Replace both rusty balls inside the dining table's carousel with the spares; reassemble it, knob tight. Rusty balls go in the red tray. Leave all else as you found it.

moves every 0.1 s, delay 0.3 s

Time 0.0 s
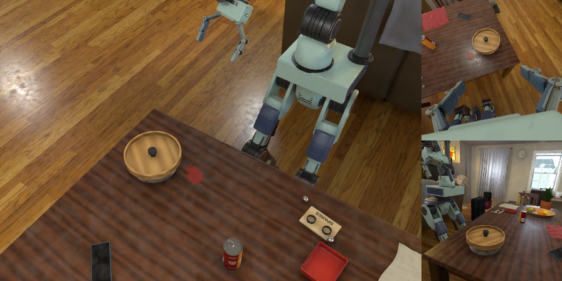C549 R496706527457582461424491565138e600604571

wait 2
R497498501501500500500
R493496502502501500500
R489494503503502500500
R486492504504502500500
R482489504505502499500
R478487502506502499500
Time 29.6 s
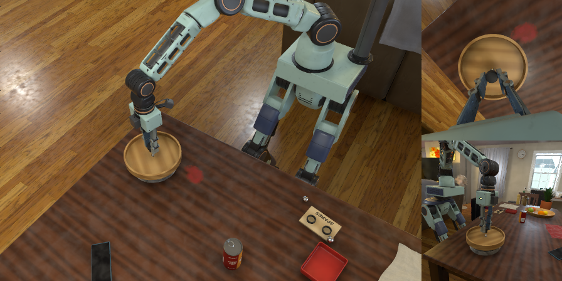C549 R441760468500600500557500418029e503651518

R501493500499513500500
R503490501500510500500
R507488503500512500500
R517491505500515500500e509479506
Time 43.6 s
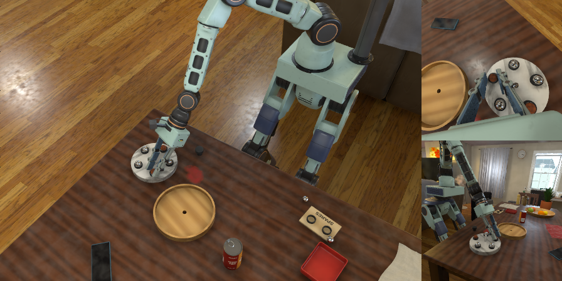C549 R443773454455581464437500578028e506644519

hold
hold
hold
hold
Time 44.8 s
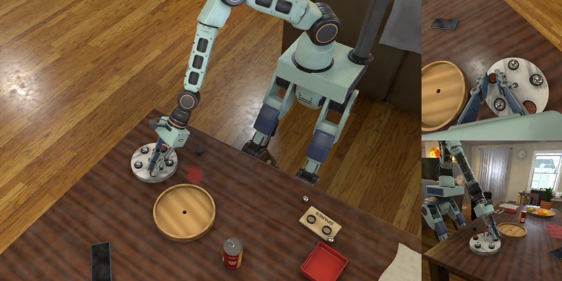C549 R443774455454581463438500578020e506644520

R500495500
R501487499501499499500
R504476496500497500500
R511469493500496500500
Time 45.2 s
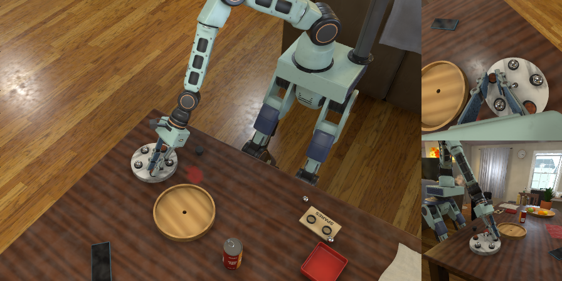C549 R444773455454581463437500578020e506644520

R524472485500494500500
R537478476500492500500
R545488471500491500500
R547494469500490500500
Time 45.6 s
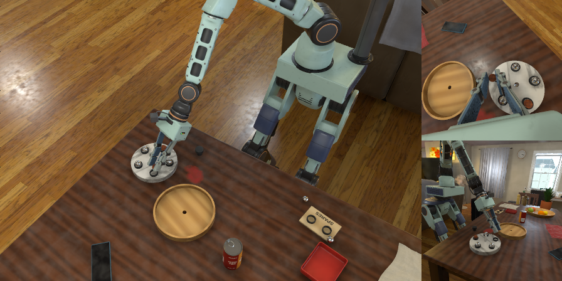C549 R447763452456581461434500575020e511637519

R546498469500490500500
R547500470500491500500
R548500470500491500500
R547500470500491500500
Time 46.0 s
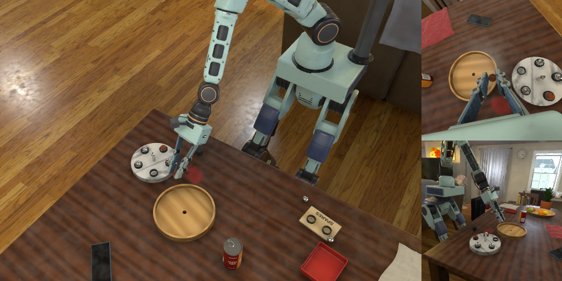C549 R467758439462581456424500565020e517630516

R547500469500491499500e511498480
R547500470500491499500e513498479
R548500470499490499500e513499479
R548500470499490500500e513501479
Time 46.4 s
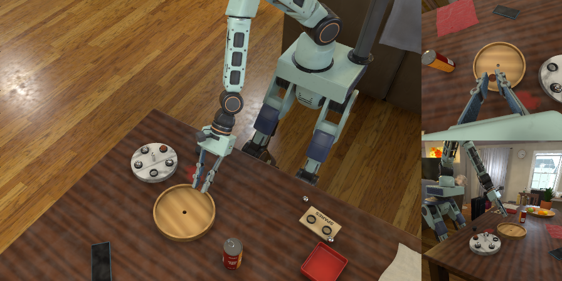C549 R490758424469581451415500552020e523628506

R547500470500491500500e514501479
R547500470500491500500e516502477
R547499470500491500500e518502477
R548500470500491500500e520502477
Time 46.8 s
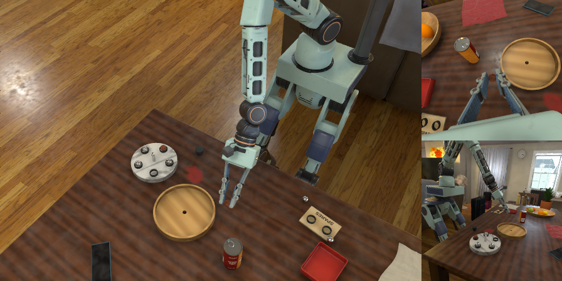C549 R508758412476581447409500541020e527628499

R548500470499491500500
R548499470499491500500
R548499470500491499500
R548500470500490500500
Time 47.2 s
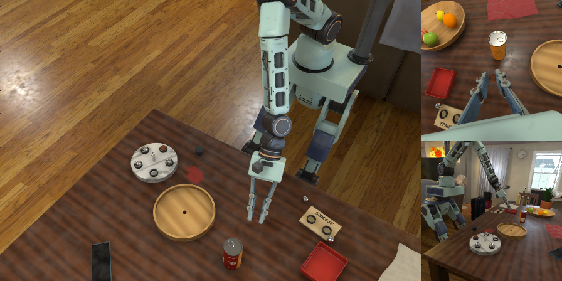C549 R529758399483581444404500528020e535628488

R548500470500490500500
R548500470500491500500
R548502470499491500500
R546505472499491500500
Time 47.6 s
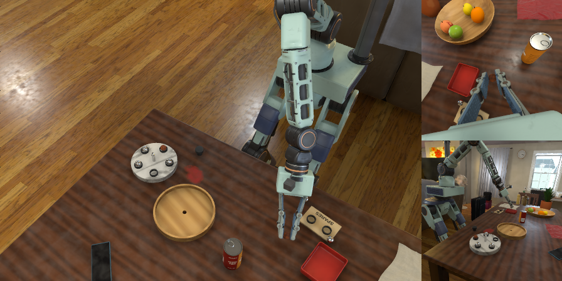C549 R552758384493581442401500513020e549631476

R539510476500491500500
R531515480500491500500
R519517488499493500500
R507516495499496500500
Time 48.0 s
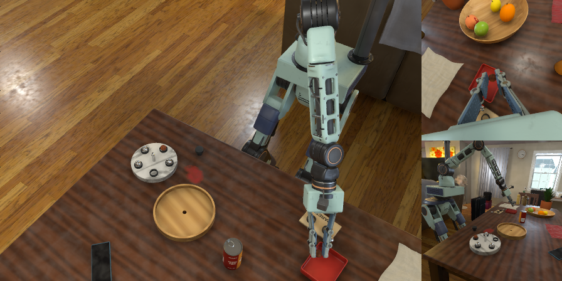C549 R570760372500581441400500501020e560634468

R501512499500497499500
R500508500
R499504500
hold
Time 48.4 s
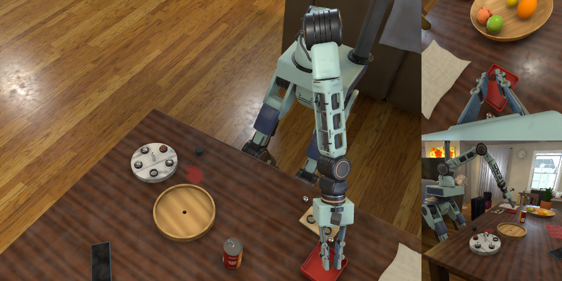C549 R577767367505581442400500491020e562641463

hold
hold
R499505502
R497510503500500501500
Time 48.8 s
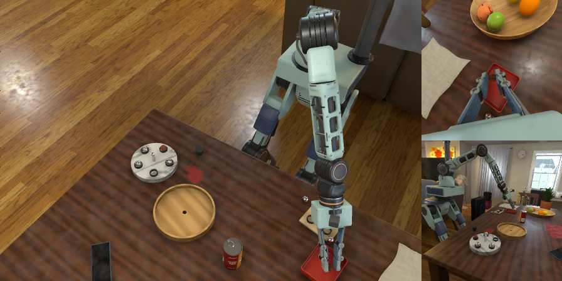C549 R577769367506581442400501491020e560644462

R497514503
R497514502
R499512501
R499510500
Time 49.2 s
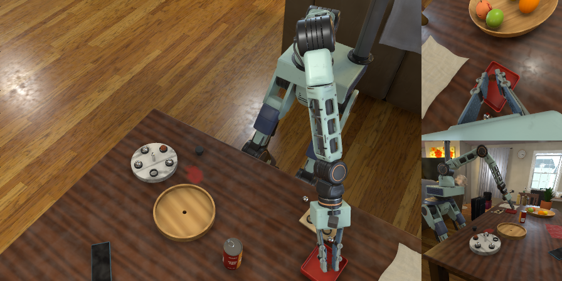C549 R576773369505581442400500491020e557647461

R500507500
R501504500500500500510e500504498
R501502500500500500506e501501499
Re501500500
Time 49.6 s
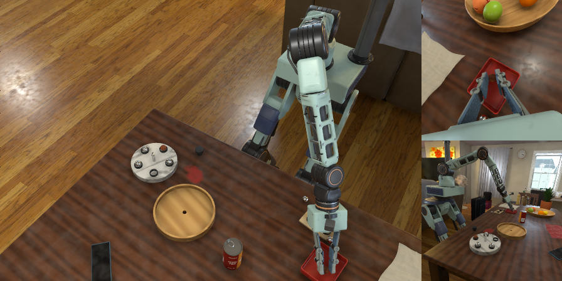C549 R575777369505581442400500491020e555650460

hold
R500500501
hold
hold
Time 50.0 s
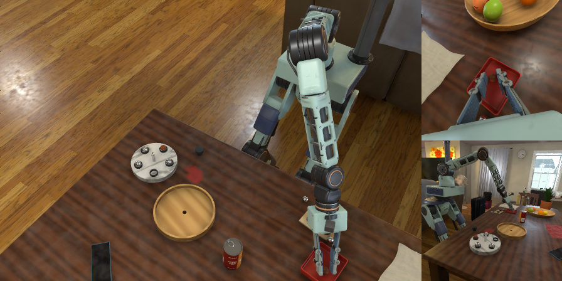C549 R576778369505581442400500491026e555651460

hold
R500495500500501500500
R500487500500502500500
R501478502500504500500
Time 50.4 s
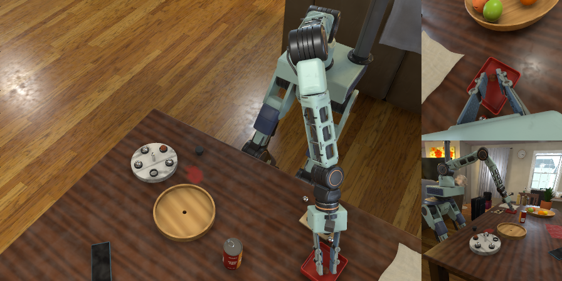C549 R576778369505581442400500490026e554651460

R502472505500506499500
R507471517501510499500e527466512
R513476530502515500500e532465514
R517487539502518500500e526474512
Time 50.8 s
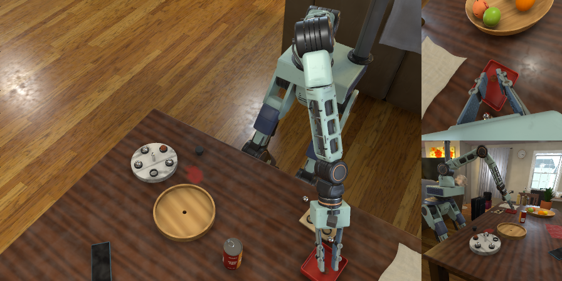C549 R576771369503581441400500495026e557646461

R515500541502518500500e519485507
R513509533502515500500e515496500
R510514523501513500500
R505515513501510500500
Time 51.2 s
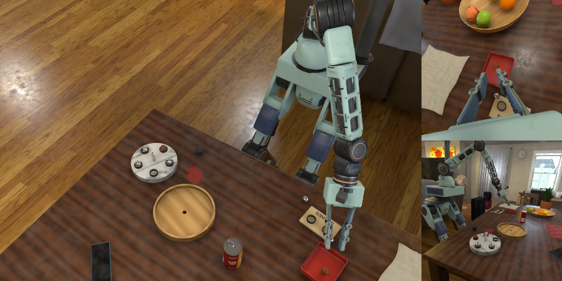C549 R581763383491582444402501517027e568633467

R502514506501506500500
R500510501501504500500
R500508501
R500503500500501500500
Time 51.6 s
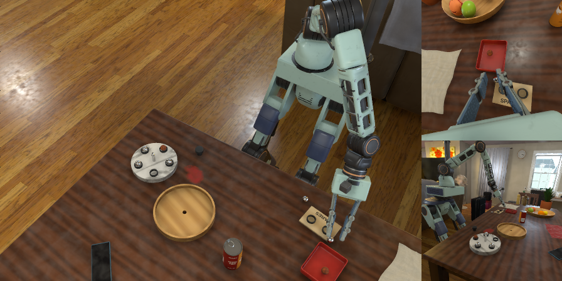C549 R585768392481583447406500534026e572633465

hold
hold
R499504501
R498509502
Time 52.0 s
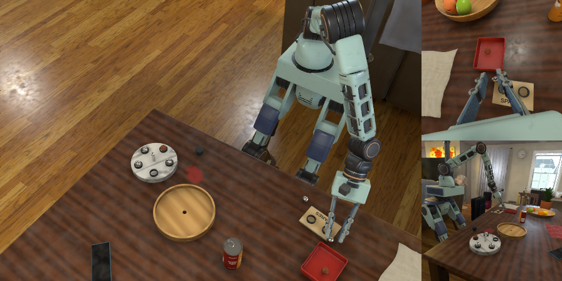C549 R585770392479583449407500537026e573636464

R497511502
R498510501
R499509501
R499507500
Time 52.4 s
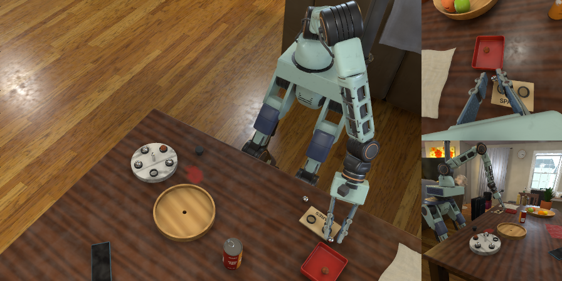C549 R584773392479583449407500537027e572637463

R499505500
R500503500
hold
hold
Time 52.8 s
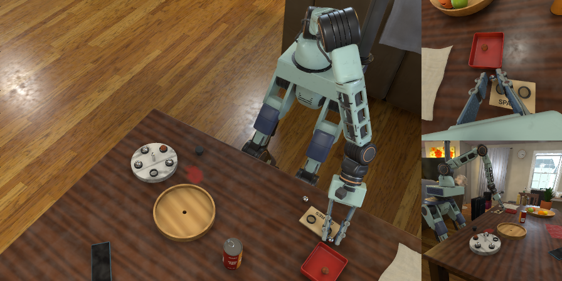C549 R584776393480583448407500537026e571640461

R500500500500500500489
hold
hold
hold
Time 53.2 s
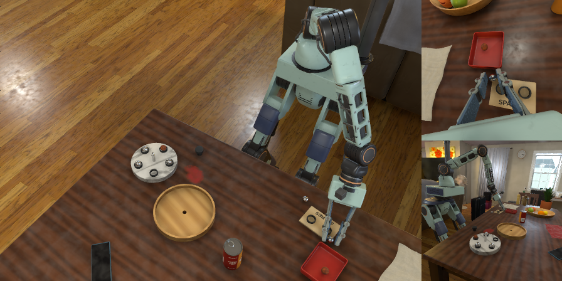C549 R584777393480583448407500537023e571641461

hold
R500500500500500500493
R500500500500500500504
hold
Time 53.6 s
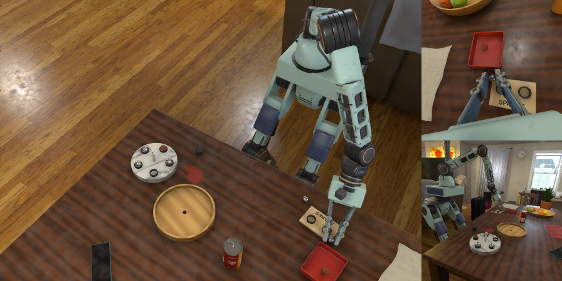C549 R584777393480583448407500537020e571641461

hold
hold
hold
R500494500
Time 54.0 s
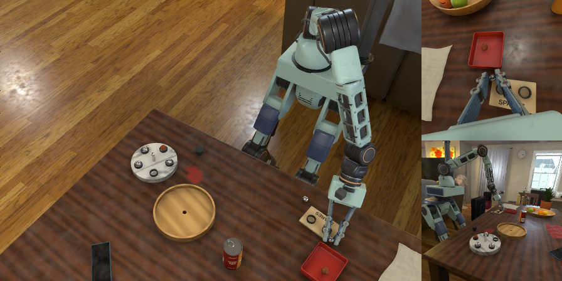C549 R584777393480583448407500537020e571641461

R499486500
R497476501500501500500
R493469504500502500500
R480468509500503500500
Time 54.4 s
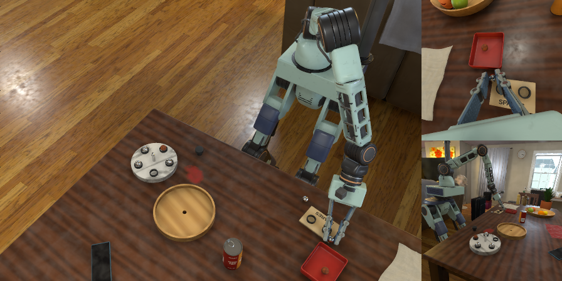C549 R584775393480583448407500537020e571640461

R465472514500505500500
R455481518500505500500
R451490521500505501500
R450497521500505501500
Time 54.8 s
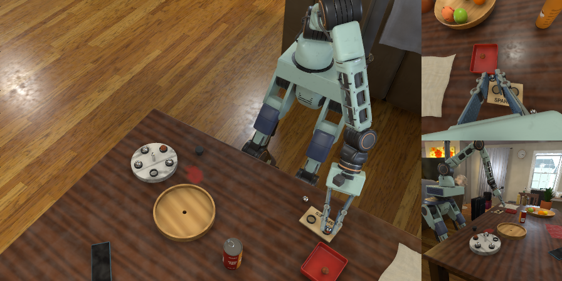C549 R578762396478583449409500540020e571630468

R449499521500505500500
R449500521500505500500
R449500522500505501500
R449500522500505501500
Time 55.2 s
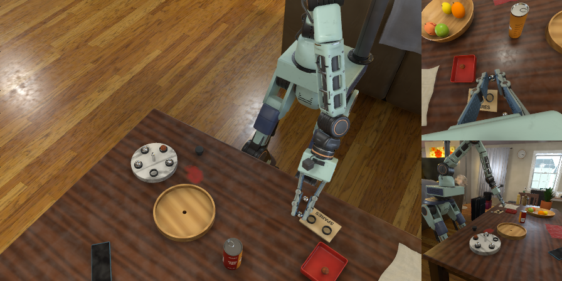C549 R556758405473583451412500547020e562623477

R449500522500505501500
R449500522500505500500
R450500521500505500500
R448500522500505501500e480500517
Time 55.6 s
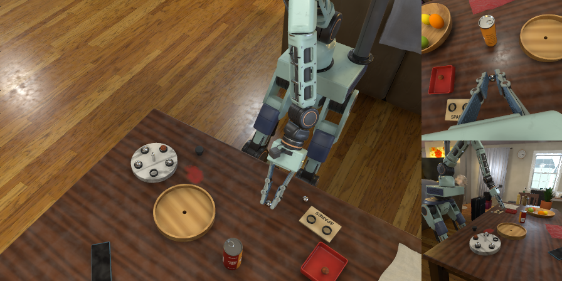C549 R534758415470582452416500554020e550621485

R449501522500505501500
R449500522500505501500
R449500522500505500500
R449499521500505500500
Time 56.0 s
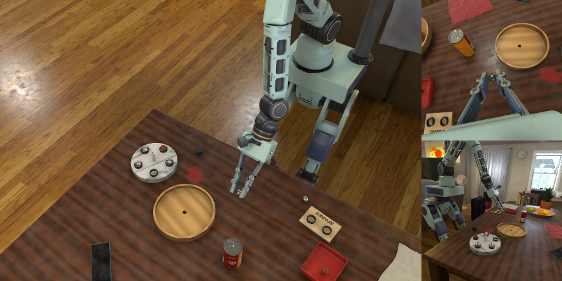C549 R512758425466582455420500560020e540621493

R449499521500505501500
R449500522500505501500
R450500522500505501500
R450500522499505501500
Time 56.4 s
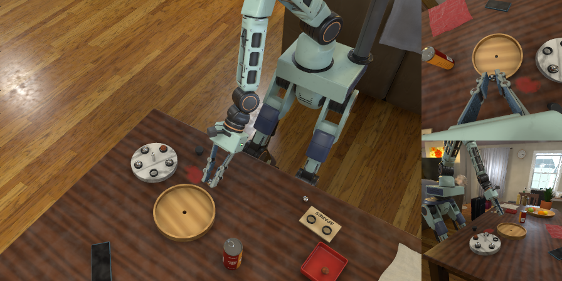C549 R489758434463582457424500565020e531623502

R450500522499505500500
R450502522500505500500
R450504521500505501500
R458509518500505501500
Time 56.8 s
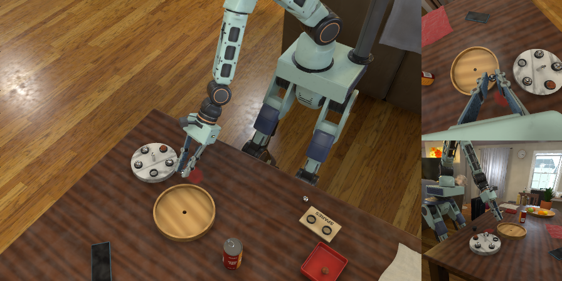C549 R468758444459582459429500571020e523626510

R466514515500505501500
R479515508500504501500
R491515504
R497512502500502501500
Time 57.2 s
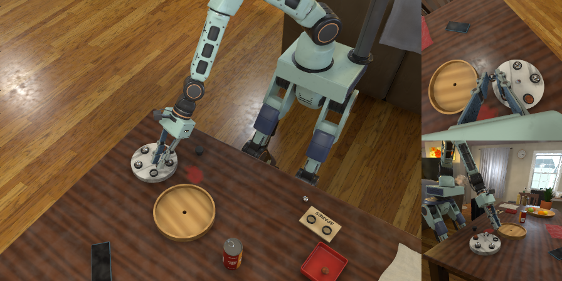C549 R447761453456582463435500576020e515632515

R499508500
hold
hold
hold
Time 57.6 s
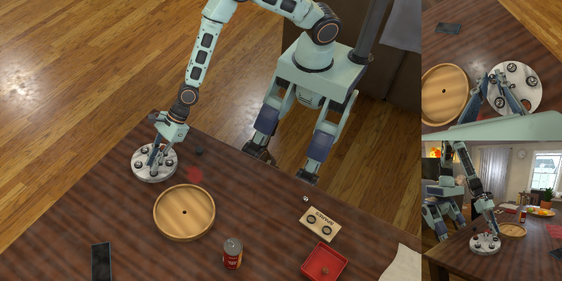C549 R443768455454581464438499578020e511638515

R501505500499500499500
R501510500
R500511500e496508498
R500509500e498506496
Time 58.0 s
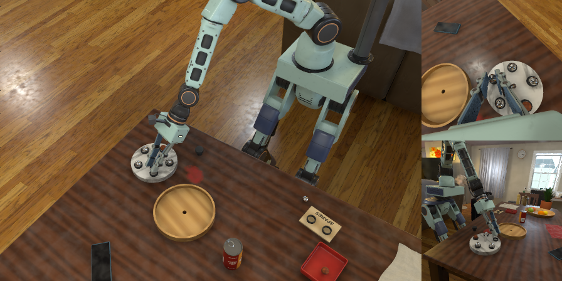C549 R443768455454581464438499578020e511639515

R501507500e498505498
R500504500500500500510e498503500
R500502500500500500506e499502500
R500500500e499501500
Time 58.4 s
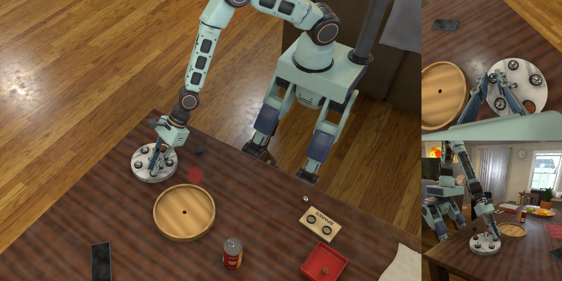C549 R443773455455581464438500578020e509642515

hold
hold
hold
hold
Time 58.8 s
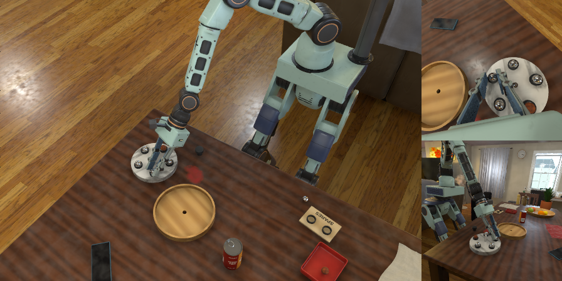C549 R443773455455581464438500578027e508643515

R500494500
R500488500
R500479502
R502473506501502499500
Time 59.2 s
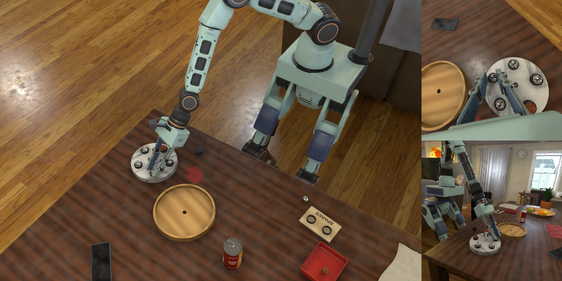C549 R444773455455581464438500578026e508643515

R505472520501503499500
R508477534500504500500
R509488544500505500500
R510499546501505499500
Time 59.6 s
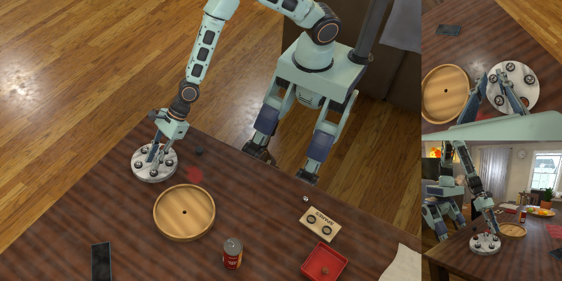C549 R444763457454582465439500579026e513636515

R508508538501504499500
R506514528501503499500
R504516516500503499500
R502515507500502499500
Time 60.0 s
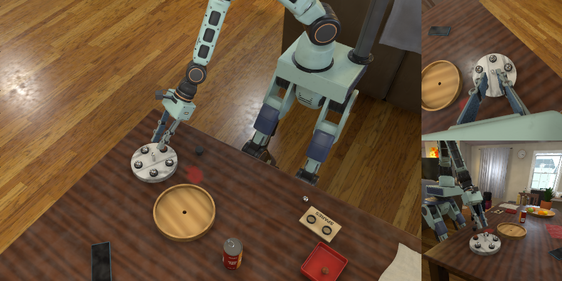C549 R449759475452582469445500584026e516627527

R501512502
R499507500501501500500
R500503500
hold
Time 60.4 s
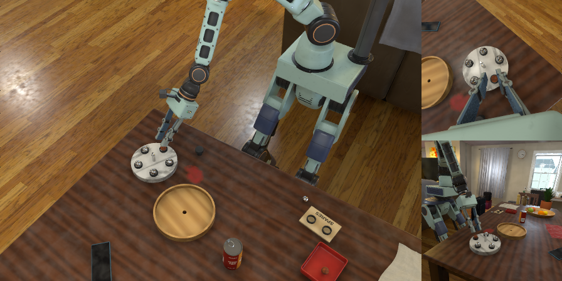C549 R450766481452583470448501585026e513630533

hold
hold
R500504500
R500509500
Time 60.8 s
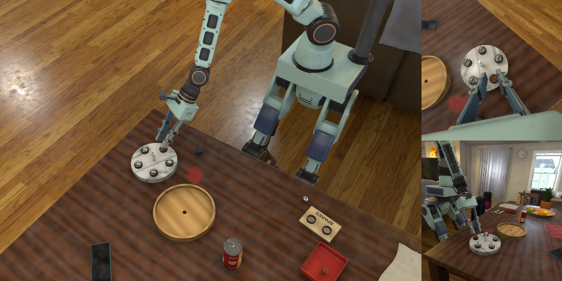C549 R450767481452583471449500586026e512631532

R500511500499500500500
R499510500
R499509501
R500507500
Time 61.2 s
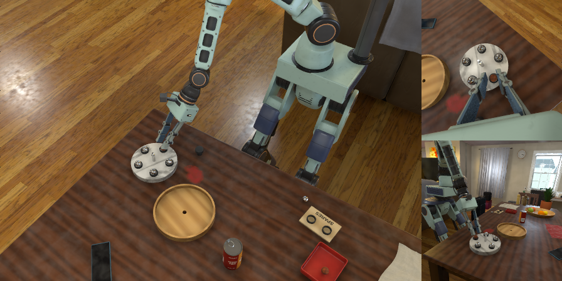C549 R450770481452583471449500586026e511633532

R500505500
R500503500
hold
hold
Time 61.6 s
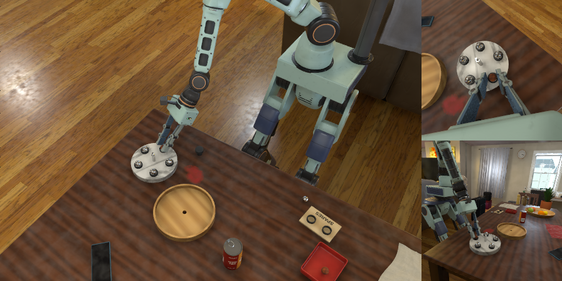C549 R450773481452583471449500586026e509637534

R500501500500500500490
hold
hold
hold
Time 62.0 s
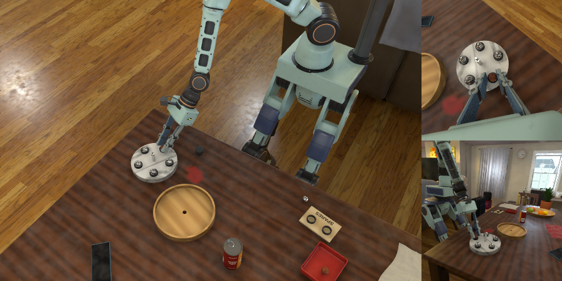C549 R450773481452583471449500586026e508637534

R500501499500500500492
hold
hold
R500501500500500499504
